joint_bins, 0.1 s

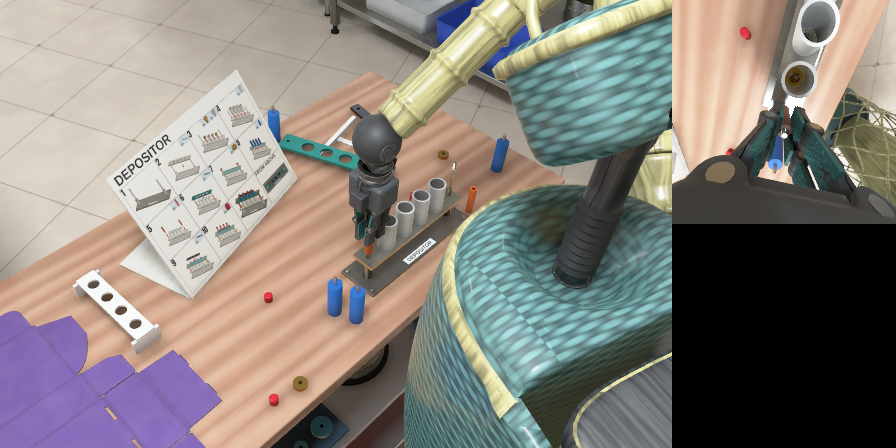R joints 126 22 48 130 -78 -51 -18, 517 -20 147, 1 -1 -100, -95 -32 -1, 12. Torso joints 660. Base. Camera -257 457 1106, 62 -32 -72, -45 -90 2

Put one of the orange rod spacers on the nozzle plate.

127 127 127 128 126 129 129 0 128 128 128 128
